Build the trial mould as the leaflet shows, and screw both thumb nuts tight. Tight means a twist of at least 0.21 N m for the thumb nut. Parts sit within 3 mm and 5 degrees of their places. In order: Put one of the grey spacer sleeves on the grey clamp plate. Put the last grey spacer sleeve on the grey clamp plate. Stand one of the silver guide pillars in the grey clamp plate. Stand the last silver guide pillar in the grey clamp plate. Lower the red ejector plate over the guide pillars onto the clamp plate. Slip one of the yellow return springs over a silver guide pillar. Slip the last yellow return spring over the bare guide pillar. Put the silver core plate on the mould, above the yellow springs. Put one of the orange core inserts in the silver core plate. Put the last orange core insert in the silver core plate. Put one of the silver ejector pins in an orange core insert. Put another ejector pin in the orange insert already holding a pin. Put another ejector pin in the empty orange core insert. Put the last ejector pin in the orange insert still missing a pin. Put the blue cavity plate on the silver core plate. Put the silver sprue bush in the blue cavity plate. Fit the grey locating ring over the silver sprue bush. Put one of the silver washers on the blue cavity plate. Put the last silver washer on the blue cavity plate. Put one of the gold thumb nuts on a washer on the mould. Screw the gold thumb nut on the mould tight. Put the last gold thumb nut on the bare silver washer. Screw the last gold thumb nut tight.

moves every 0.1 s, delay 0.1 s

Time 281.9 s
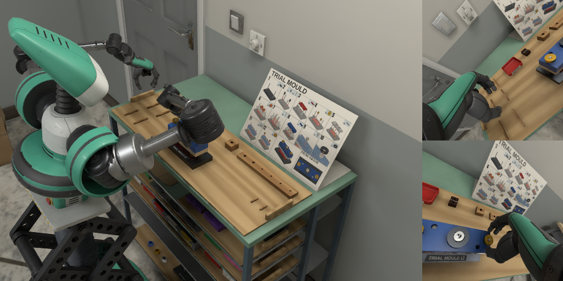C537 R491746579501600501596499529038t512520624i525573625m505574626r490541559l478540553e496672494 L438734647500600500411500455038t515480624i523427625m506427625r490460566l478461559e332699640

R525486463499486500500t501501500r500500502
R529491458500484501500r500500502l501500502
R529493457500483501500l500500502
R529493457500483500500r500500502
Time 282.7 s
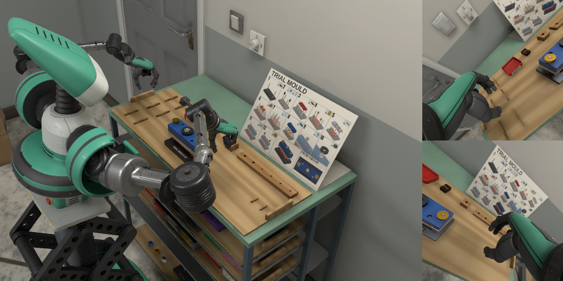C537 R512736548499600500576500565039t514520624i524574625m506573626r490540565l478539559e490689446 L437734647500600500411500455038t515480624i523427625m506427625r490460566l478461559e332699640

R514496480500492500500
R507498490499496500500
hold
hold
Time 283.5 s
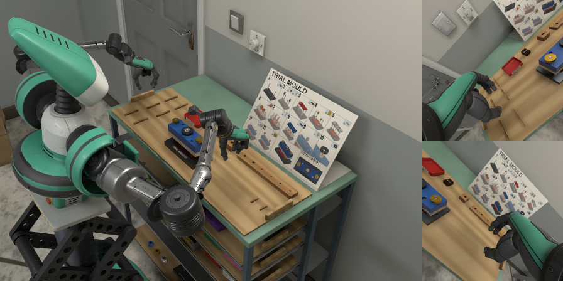C537 R518734539500600499567501574038t514520624i524574625m506573626r490540566l478539559e485696438 L437734647500600500411500455038t515480624i523427625m506427625r490460566l478461559e332699640

hold
hold
hold
hold
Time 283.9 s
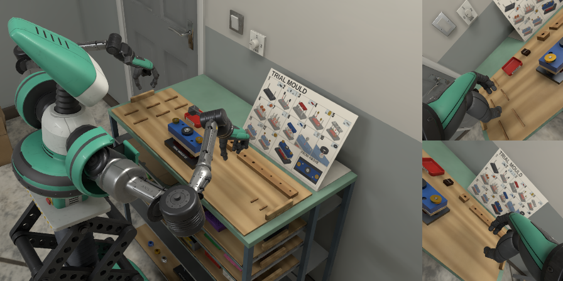C537 R518734539500600499567501574038t514520624i524574625m506573626r490540566l478539559e485696438 L437734647500600500411500455038t515480624i523427625m506427625r490460566l478461559e332699640

hold
hold
hold
hold
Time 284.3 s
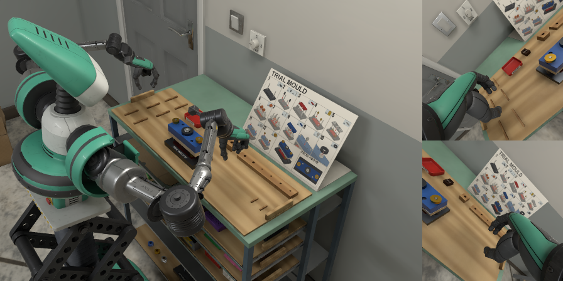C537 R518734539500600499567501574038t514520624i524574625m506573626r490540566l478539559e485696438 L437734647500600500411500455038t515480624i523427625m506427625r490460566l478461559e332699640

done
